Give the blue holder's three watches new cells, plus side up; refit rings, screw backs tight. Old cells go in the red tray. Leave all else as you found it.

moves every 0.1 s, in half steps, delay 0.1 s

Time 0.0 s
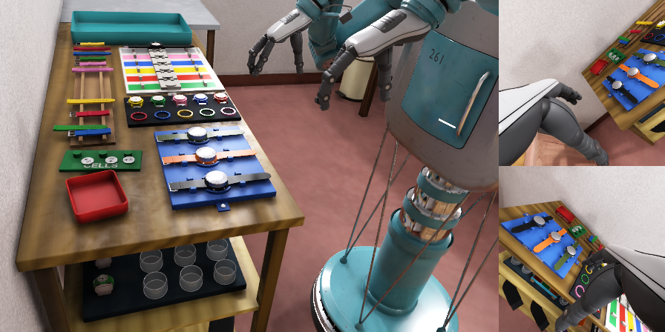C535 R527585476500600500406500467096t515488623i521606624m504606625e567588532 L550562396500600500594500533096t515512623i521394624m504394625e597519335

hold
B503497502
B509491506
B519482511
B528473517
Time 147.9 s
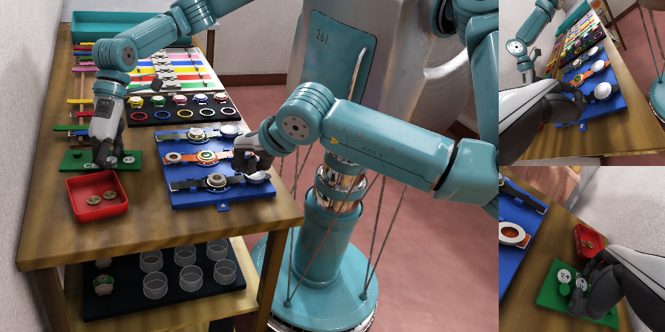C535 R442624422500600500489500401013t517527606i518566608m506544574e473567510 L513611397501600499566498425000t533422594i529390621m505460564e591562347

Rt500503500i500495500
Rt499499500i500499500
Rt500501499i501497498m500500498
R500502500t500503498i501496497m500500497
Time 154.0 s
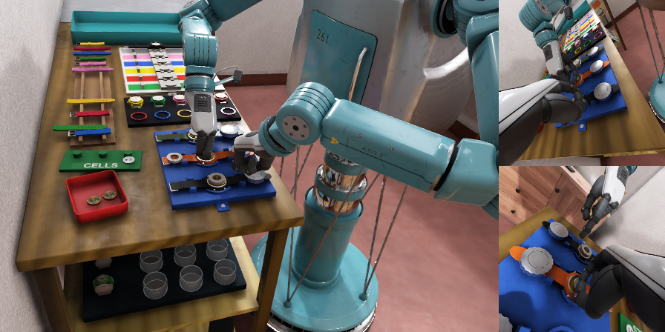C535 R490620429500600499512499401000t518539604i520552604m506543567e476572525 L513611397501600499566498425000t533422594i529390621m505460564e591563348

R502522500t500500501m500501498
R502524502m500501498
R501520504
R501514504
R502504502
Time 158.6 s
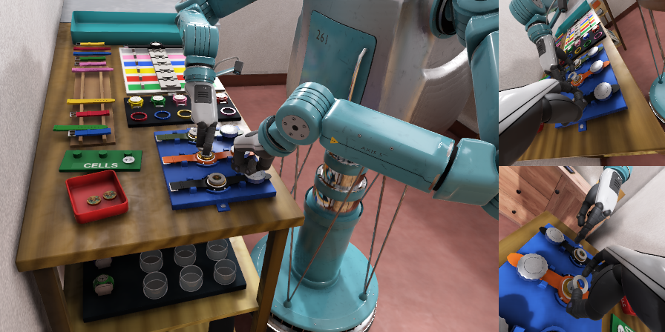C535 R490615429499600500511500401015t518525607i517567608m507544564e474569524 L513610397501600499566498425000t533422594i529390621m505460564e591562347

R502500500
hold
hold
R498508498508500499500
R497514496514500500500
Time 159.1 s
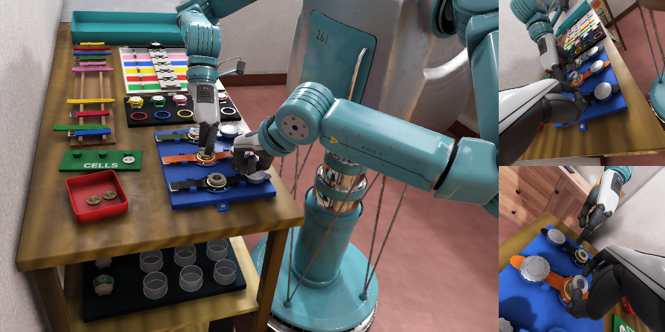C535 R491615429500600501511501401016t518525607i517567608m507545563e474570524 L513610397501600499566498425000t533422594i529390621m505460564e591562347

R499516494516500502500
R501514496512500502500
R500510500
R500508502
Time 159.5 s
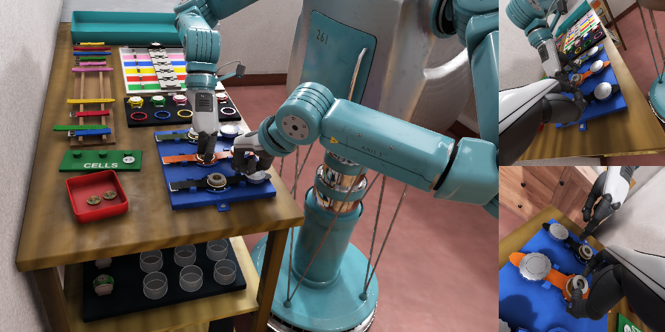C535 R490618429499599510511510401016t518525607i517567608m507545563e474569519 L513611397501600499566498425000t533422594i529390621m505460564e591562347

R499506504
R499504506
R499504508494500499500
R499504508490500499500
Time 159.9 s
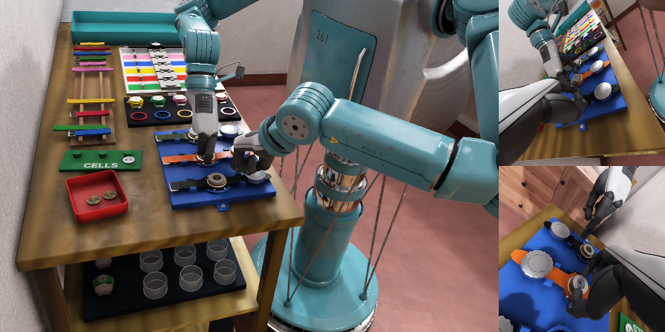C535 R490619430499600509511509401016t518525607i517567608m507545563e474570520 L513611397501600499566498425000t533422594i529390621m505460564e591562347

R499504506486500498500
R500504502486500500500t500504498i501495498
R500502498t500501500i500498500
R501500496496500499500t500499500i500501500
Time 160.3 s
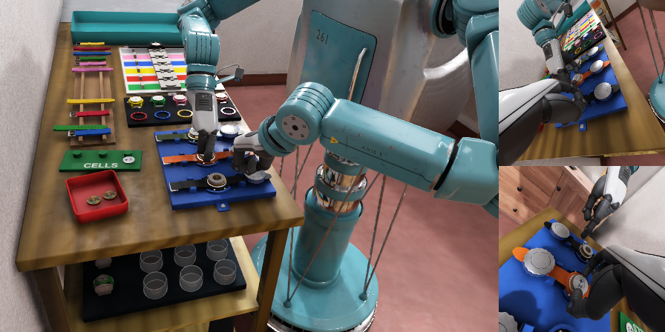C535 R490619430500600501511501401016t518525606i517568608m507545563e475571524 L513610397501600499566498425000t533422594i529390621m505460564e591562347

Rt500498500
R500498500t500497500i500503500
Rt499497500i499504500m500499502
R500498500m500499506
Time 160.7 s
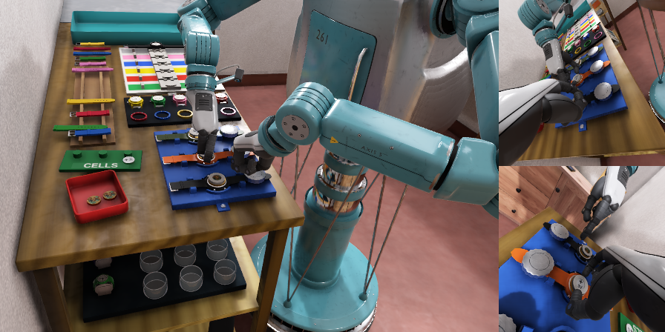C535 R490619430500600500511500401019t518523607i517569608m507545563e475571525 L513611397501600499566498425000t533422594i529390621m505460564e591562347

hold
Rm500500506
Rm500500505
R500492498m500500504 L500506500
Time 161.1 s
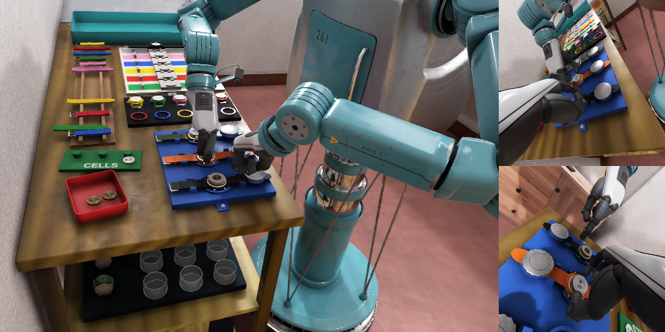C535 R490619430500600500511500401021t517522607i517572608m507543570e475571525 L513611397501600499566498425000t533422594i529390621m505460564e591562347

R500478498m500500503 L500520500
R506472483 L502528500
R514480457 L502530500
R523492432 L500526498
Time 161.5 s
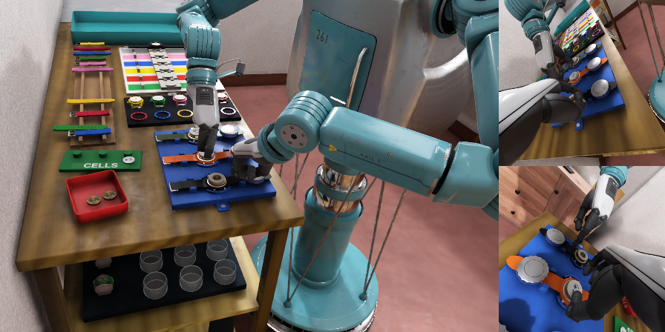C535 R491615427500600500511500401021t517522607i517572608m507543574e475570523 L514615397501600498566498425000t533422594i529390621m505460564e591563348

R529498415 L501522496
R528500421 L503516496
R522500440500500500500 L504516497i500501500
R511500465 L504518499
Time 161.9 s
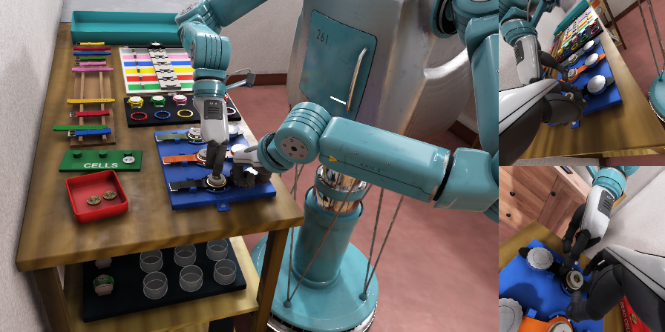C535 R496614411500600500511500401021t517522607i517572608m507543574e477572507 L514618396500600499566499425000t533422594i529388621m505460564e592564348

R504500484 Li500503501
Li500504502
L502514500i500505502
Li500506502
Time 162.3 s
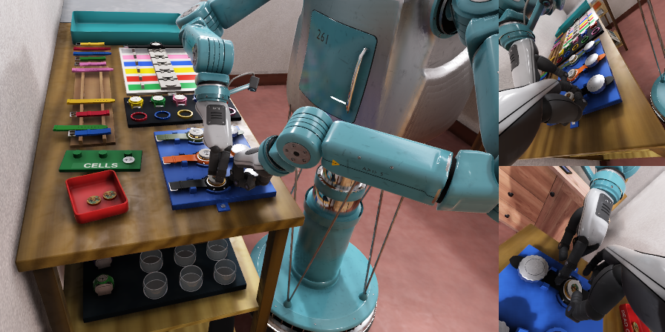C535 R498614408500600500511500401021t517522607i517572608m507543574e478572502 L514618396499600501566501425000t533422594i529387620m505460564e593565348

Li499507502
hold
R498504500
R498510500
R498516502 Li499506503
R498522502
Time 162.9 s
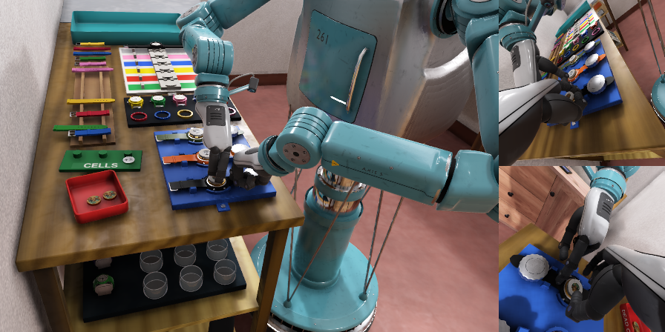C535 R497615408500600500511500401021t517522607i517572608m507543574e478573502 L513618396499600501566502425000t533422594i529388620m505460564e593565348

R498520500 Li499507503
R500514500 Li499508503
R500508500 Li499509503
Li499509504
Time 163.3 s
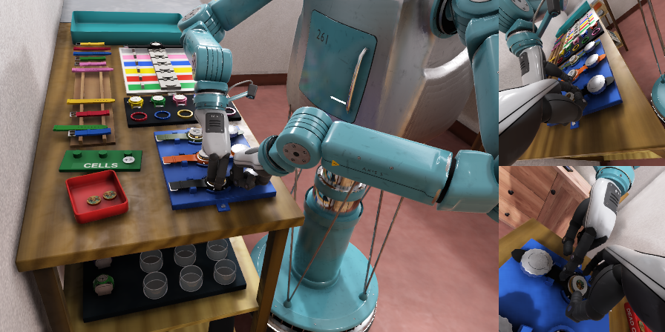C535 R497619408500600500511500401021t517522607i517572608m507543574e479574503 L513618396499600501566502425000t533422594i529388620m505460564e593565348

hold
Rt500503500i500497500 Li499510504
Rt501505500i501495500 Li499508503
Ri501495500
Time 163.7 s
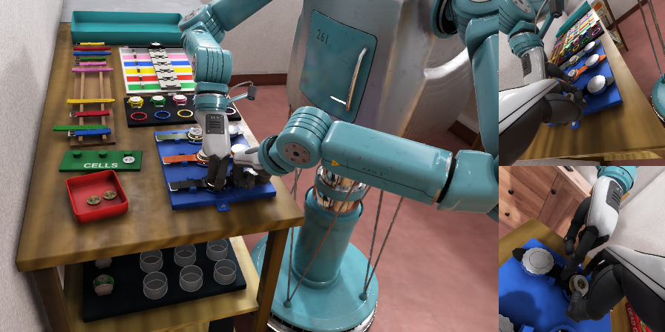C535 R497619408500600500511500401020t517522607i517571608m507543574e479574503 L513618397499600502566502425000t533422594i529389621m505460564e593565348

Ri500495500
Rt500498500i500499500
Rt499500499i500498499m500500499
Rt500503498i501496498m500500497
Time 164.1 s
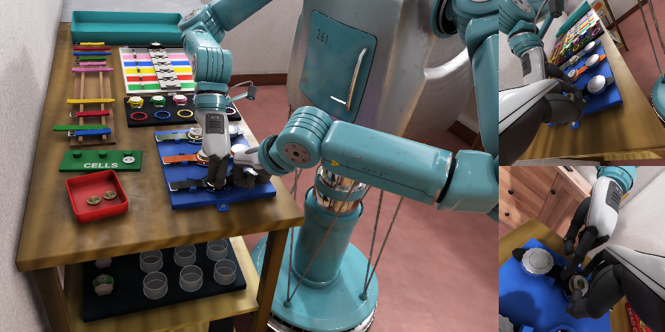C535 R497619408500600500511500401016t517525607i517567608m507543574e479574503 L513618397499600502566502425000t533422594i529389621m505460564e593565348

Rt500502499i501497499 Li499508502
R500498500t500504499i501495498m500500497
R500486498t500504499i501494498m500500497
R494474497t500505498i501493497m500500497 Li499510503
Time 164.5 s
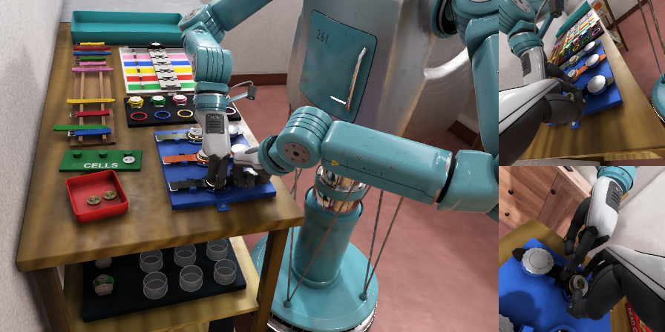C535 R497619408500600500511500401015t517525607i518567608m507543571e479574503 L513618397499600501566502425000t533422594i529389621m505460564e593565348

R477476491500494500500t500506498m500500497
R456484484500486500500 Li499511503
R435492475500480500500m500500497
R427498472500480500500
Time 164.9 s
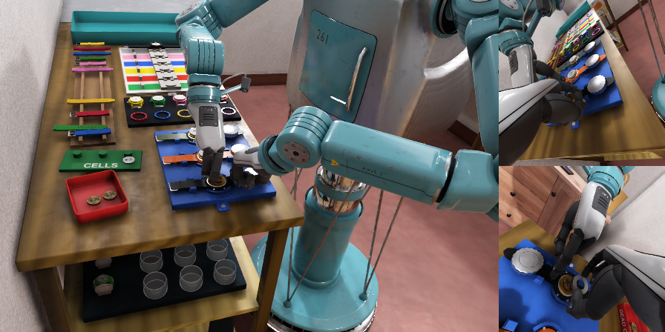C535 R493615407500600500516500401015t517525607i518567608m507544567e477571501 L513618397499600501566502425000t533422594i529389621m505460564e593565348

R440506478500484500500m500500497 Li499512504
R463512487500488500500
R483510494
R494504497m500501499
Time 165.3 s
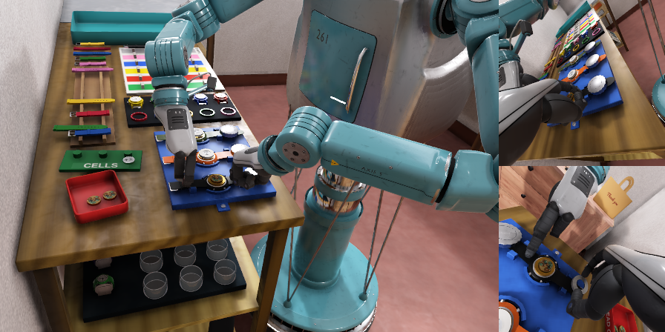C535 R481615403500600500528500404015t517525607i518567608m507544564e476567496 L513618397499600502566502425000t533422594i529389621m505460564e593565348

hold
hold
R498506502
R498510502 Li499512504
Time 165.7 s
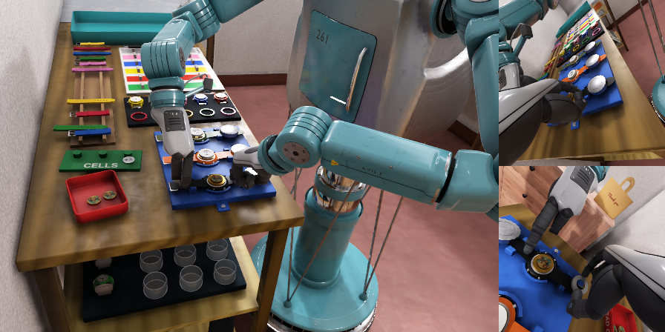C535 R480616403500600500528500404016t517525607i518567608m507545563e476567496 L513618397499600502566502425000t533422594i529389621m505460564e593565348

R498514502
R500516500 Li499513504
R500514498
R500510498t500505498i500495498
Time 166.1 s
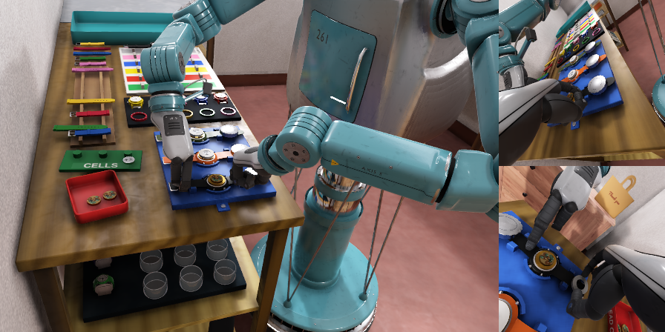C535 R480619403500600500528500404016t517525607i518567608m507545563e477568496 L513618397499600502566502425000t533422594i529390621m505460564e593565348

Rt500502499i500498499 Li498513504
Rt500499500i500501500
Rt500498500
Rt500497500i500502500
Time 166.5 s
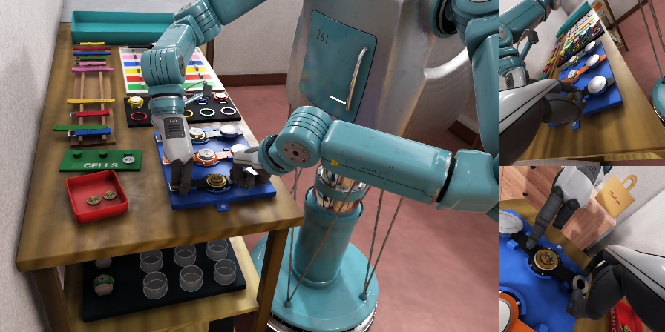C535 R480619403500600500528500404016t517525607i517567608m507545563e477568496 L513618397499600502566502425000t533422594i529390621m505460564e593565348

Ri500504500m500499504
Rm500499507
Rm500499507
R500498500i499501500m500500506
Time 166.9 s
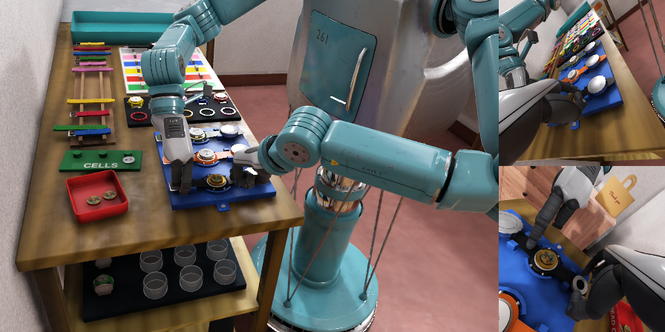C535 R480619403500600500528500404020t517522607i517571608m507543568e477568496 L513618397499600502566502425000t533422594i529390621m505460564e593565348

R500486500m500500504
R502474500t500504499i500497500m500500503e490484503
R518474504500506500500t499502499i500498499
R537482511500512500500t500504499i501496499m500500499 Li499513504
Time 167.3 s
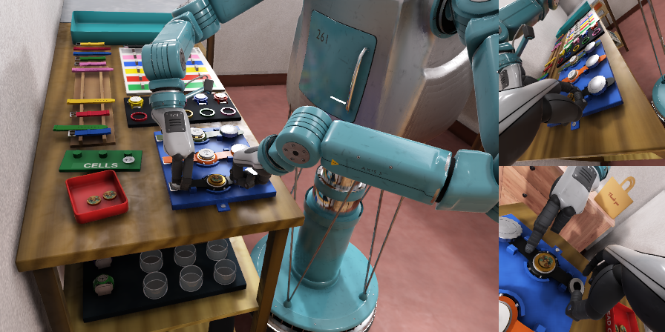C535 R482615403500600500527500404017t517524606i517570608m507543574e476566497 L513618397499600502566502425000t533422594i529390621m505460564e593565349

R560494520500518500500t500501500i500499500m500500501
R572500523500520500500t500501500i500498500m499500500
R562502518500518500500m500500501
R543500512500514500500
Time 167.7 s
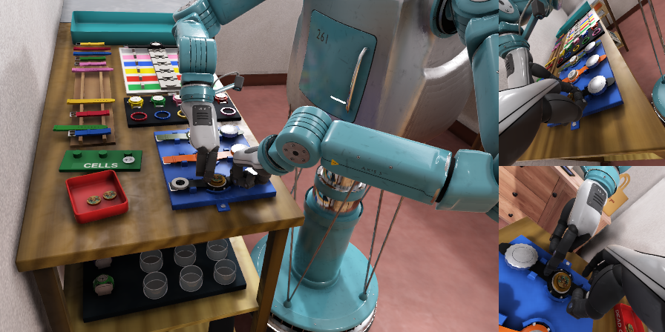C535 R494614407499600500514500401015t517526606i517567607m506543574e477570502 L513618397499600502566502425000t533422594i529390621m505460564e593565349

R522500505t500503499i500497499m500500498
Rt500501500i500499500m500501500
Ri500501501
hold
Rm500500501
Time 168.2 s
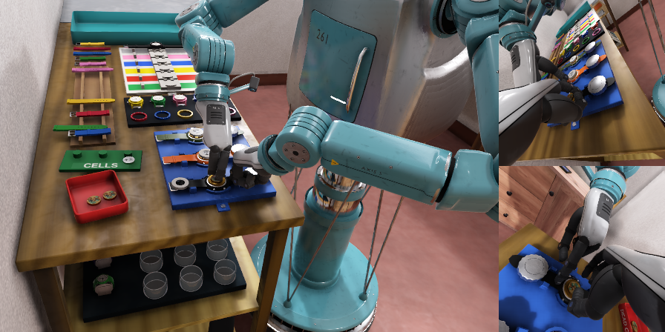C535 R497614408500600500511500401014t517527606i517567608m506544574e477571502 L513618397499600502566502425000t533422594i529390621m505460564e593565349

R500504500
R500510502
R500516502
R500522500
R500520500 Li498513503
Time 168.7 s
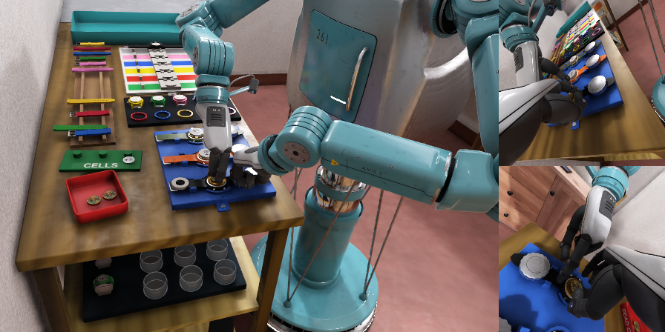C535 R497616408500600500511500401014t517527606i517568608m506544574e478572503 L513618397499600502566502425000t533422594i529390621m505460564e593565349

R498514500
R498508498i500499500
R500508498t501504499i501496498m500500499
R500508500t501502500i500498500m499500500 Li498513504
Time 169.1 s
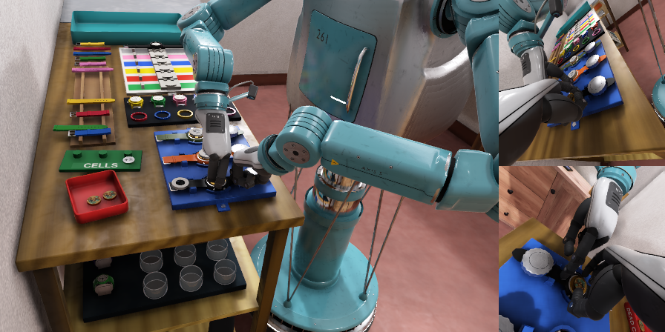C535 R497619408500600500511500401014t517527606i517567608m506544574e479573503 L513618397499600502566502425000t533422594i529391621m505460564e593565349

Rt500503499i500497499
R498502500t501507498i501493498m500500497
Rt501511496i502489495 Li499513504
Rt501513495i502488494m501500497
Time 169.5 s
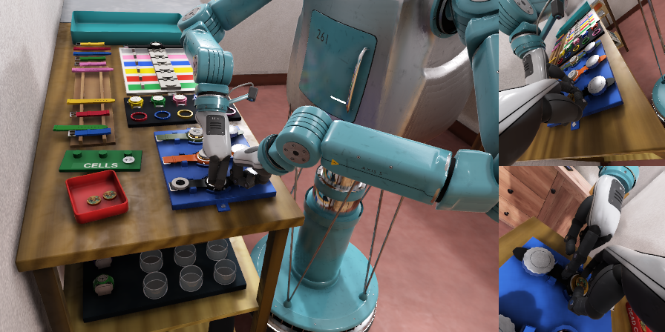C535 R497620409500600500511500401009t518530606i518564607m506544572e479574503 L513618397499600502566502425000t533422594i528391621m505460564e593565349

Rt501513494m500500497
R500500498506500499500t501514493i502486493m500500497 Li499512503
R501500496516500500500m500500497
R501498496522500503500m500500497
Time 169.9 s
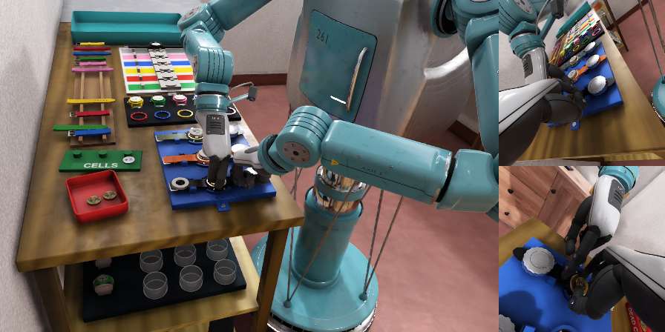C535 R497620409500600503511503401009t518530607i518564607m506544569e479572500 L513618397499600502566502425000t533422594i529391622m505460564e593565348

R501496496524500503500
R500494498518500502500m500500497
R498494498510500501500
R498494498502500500500 Li499512504
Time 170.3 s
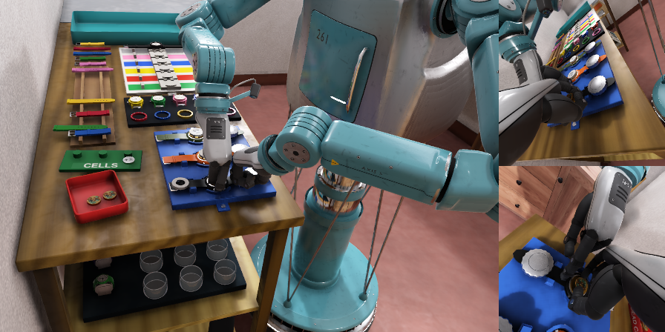C535 R497619409498599516511516402009t518530607i518564607m506544566e479570495 L513618397499600502566502425000t533422594i529391621m505460564e593565348

R498494498498500500500m500501498
R498490500492500499500
R498486502488500498500 Li498511503
R492488499488500500500
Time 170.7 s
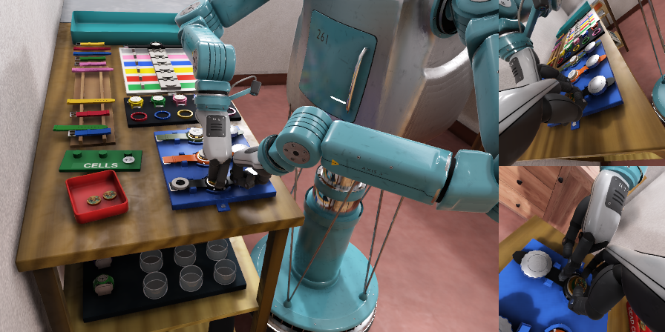C535 R497617408498599515511515402010t518530607i518564607m506545563e478569495 L513618397499600502566502425000t533422594i529390622m505460564e593565348

R479496493493498505500
R459500487495494509500
R436500480494492515500
R419500475491490519500e486478496
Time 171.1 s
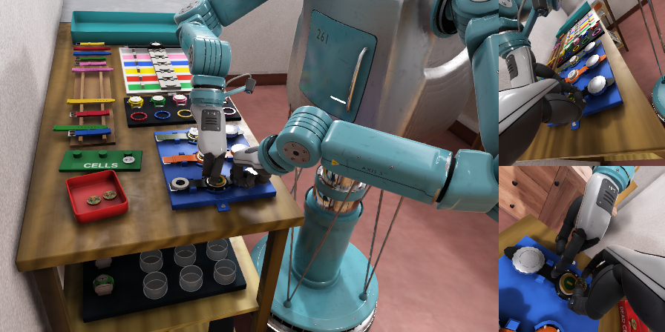C535 R491616407493599508513509401010t518530607i518564607m506545563e477568497 L513618397499600502566502425000t533422594i529390621m505460564e593565348

R413502472489490521500e489478494
R409502470489488523500
R407502470489488525500 Li499511503
R407502472489488525500
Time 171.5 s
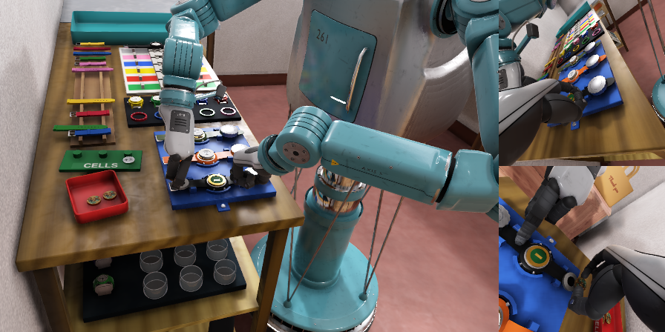C535 R472616401478597500520505402010t518530607i518564607m506545563e475564495 L513618397499600502566502425000t533422594i529390621m505460564e593565348

R407502472489490523500
R411500472489490523500
R417502473491490521500
R430502479492492517500
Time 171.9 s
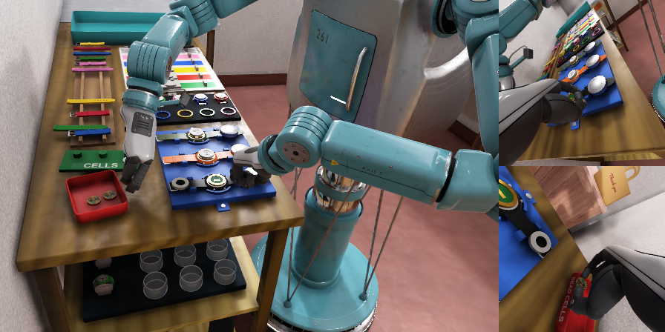C535 R453616395462592491527501404010t518530607i518564607m506545563e476561490 L513618397499600502566502425000t533422594i529390621m505460564e593565348

R449502485494494513500
R471502490497496510500
R487500494 Li499510504
R496500497t501515492i502487494
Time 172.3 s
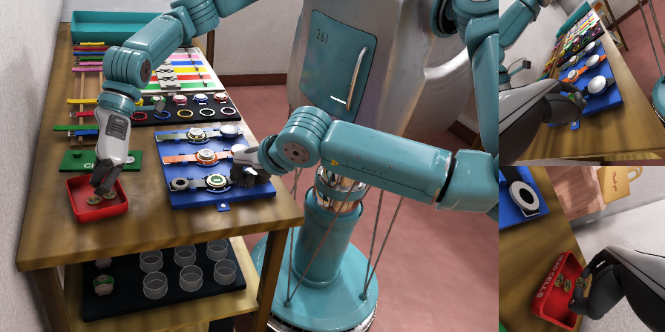C535 R443616392456589486531501405010t518530607i518564607m506545563e476561488 L513618397499600502566502425000t533422594i529390621m505460564e593565348

hold
Li499510503
Li499511503
Li499510503
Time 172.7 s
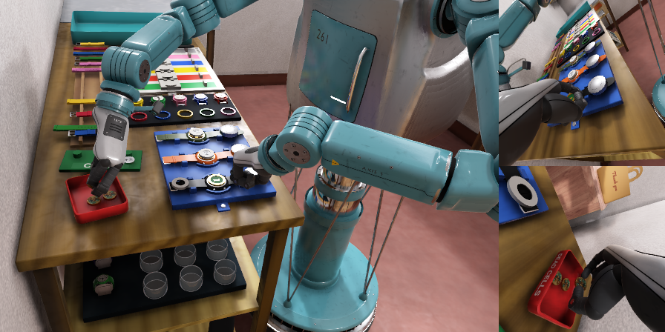C535 R443615392455588486531500405009t518530607i517564608m506545563e476561488 L513618397499600502566502425000t533422594i529390622m505460564e593565348

R500502500 Li499509503
hold
hold
R500502498 Li499509502
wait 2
R494508499 L502506498
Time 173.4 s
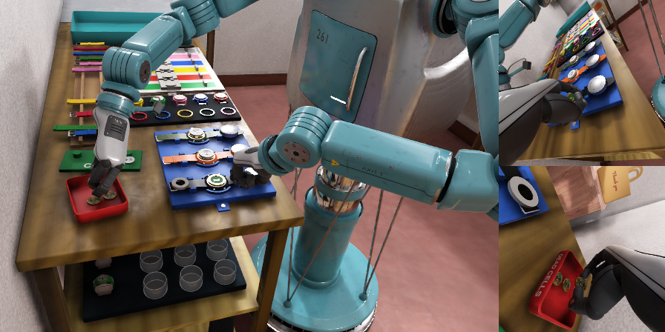C535 R443616392455588486531500405009t518530606i517565608m506545563e477561488 L513618397499600502566502425000t533422594i529390621m505460564e593565348

R490516497 L502494500
R486524496498500498500 L500480500i499510503
R486524496 L502466498i499508502
R490520497 L512462487i500497500
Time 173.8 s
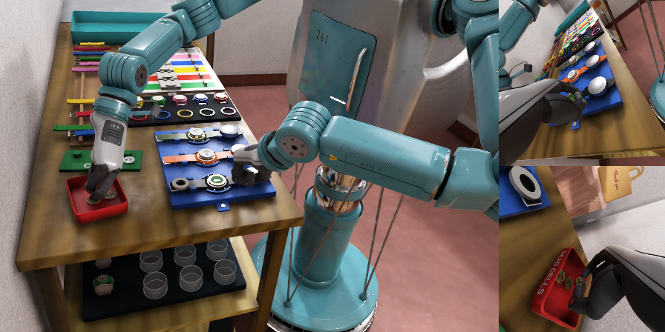C535 R441619391456588486531500405009t518530606i517565608m506545563e478561486 L514616397501600500566499425000t533422594i528397623m505460564e592564348

R494512497t501511495i502489495 L526468473i501492498
Rt500504499i501496499 L542474455i501492498
R502500500t500499500i500501500 L552478444
R507488505t500498500 L547486450i500498499
